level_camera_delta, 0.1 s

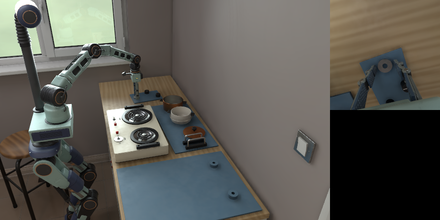R -214 979 1969, 0 100 0, -25 0 97, 61. Base. Camera 1009, 0 49 87, 100 0 0

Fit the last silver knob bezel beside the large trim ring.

R500498500500500500502
